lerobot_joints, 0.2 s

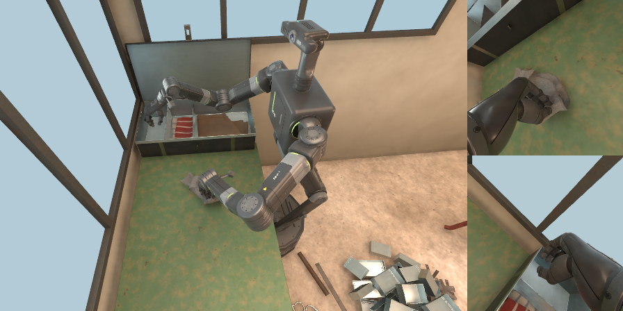R joints 51 16 -17 81 23 -85 8, 630 -209 1064, 7 1 -100, 99 14 7, 17, tips 15 31 124, 21 63 125, 4 63 125, -13 63 122, -27 65 110. L joints 76 41 -108 101 80 -46 -17, 390 134 861, -6 27 -96, -19 94 28, 0, tips 15 -39 124, 22 -52 126, 4 -49 123, -13 -47 122, -27 -49 109. Torso joints 393. Base. Camera 392 777 1933, -10 -63 -77, -99 16 0
{"right_j1.pos": 50.8, "right_j2.pos": 16.1, "right_j3.pos": -17.5, "right_j4.pos": 81.4, "right_j5.pos": 23.2, "right_j6.pos": -85.4, "right_j7.pos": 7.6, "right_grip.pos": 18, "right_thumb_x.pos": 15.4, "right_thumb_y.pos": 30.8, "right_thumb_z.pos": 124.0, "right_index_x.pos": 20.8, "right_index_y.pos": 63.2, "right_index_z.pos": 125.0, "right_middle_x.pos": 3.9, "right_middle_y.pos": 63.1, "right_middle_z.pos": 125.2, "right_ring_x.pos": -12.7, "right_ring_y.pos": 63.3, "right_ring_z.pos": 121.7, "right_little_x.pos": -27.2, "right_little_y.pos": 65.4, "right_little_z.pos": 109.6, "left_j1.pos": 76.4, "left_j2.pos": 40.9, "left_j3.pos": -108.0, "left_j4.pos": 100.8, "left_j5.pos": 80.2, "left_j6.pos": -45.7, "left_j7.pos": -17.0, "left_grip.pos": 0, "left_thumb_x.pos": 15.3, "left_thumb_y.pos": -39.2, "left_thumb_z.pos": 124.1, "left_index_x.pos": 21.7, "left_index_y.pos": -52.3, "left_index_z.pos": 125.9, "left_middle_x.pos": 3.6, "left_middle_y.pos": -49.5, "left_middle_z.pos": 123.5, "left_ring_x.pos": -12.8, "left_ring_y.pos": -47.2, "left_ring_z.pos": 121.8, "left_little_x.pos": -27.2, "left_little_y.pos": -49.3, "left_little_z.pos": 108.7, "t1.pos": 392.7, "forward.pos": 0.0, "left.pos": 0.0, "turn_left.pos": 0.0}

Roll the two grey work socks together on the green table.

{"right_j1.pos": 50.8, "right_j2.pos": 16.1, "right_j3.pos": -17.5, "right_j4.pos": 81.4, "right_j5.pos": 23.2, "right_j6.pos": -85.3, "right_j7.pos": 7.6, "right_grip.pos": 18, "right_thumb_x.pos": 15.4, "right_thumb_y.pos": 30.9, "right_thumb_z.pos": 124.0, "right_index_x.pos": 20.8, "right_index_y.pos": 63.1, "right_index_z.pos": 125.0, "right_middle_x.pos": 3.8, "right_middle_y.pos": 63.7, "right_middle_z.pos": 125.2, "right_ring_x.pos": -12.7, "right_ring_y.pos": 63.4, "right_ring_z.pos": 121.7, "right_little_x.pos": -27.2, "right_little_y.pos": 65.6, "right_little_z.pos": 109.6, "left_j1.pos": 76.6, "left_j2.pos": 40.2, "left_j3.pos": -108.2, "left_j4.pos": 100.6, "left_j5.pos": 79.8, "left_j6.pos": -46.5, "left_j7.pos": -15.9, "left_grip.pos": 0, "left_thumb_x.pos": 20.4, "left_thumb_y.pos": -76.4, "left_thumb_z.pos": 102.7, "left_index_x.pos": 18.7, "left_index_y.pos": -29.4, "left_index_z.pos": 114.5, "left_middle_x.pos": 5.0, "left_middle_y.pos": -42.2, "left_middle_z.pos": 119.2, "left_ring_x.pos": -12.6, "left_ring_y.pos": -47.5, "left_ring_z.pos": 121.3, "left_little_x.pos": -27.1, "left_little_y.pos": -49.2, "left_little_z.pos": 108.7, "t1.pos": 392.8, "forward.pos": 0.0, "left.pos": 0.0, "turn_left.pos": 0.0}
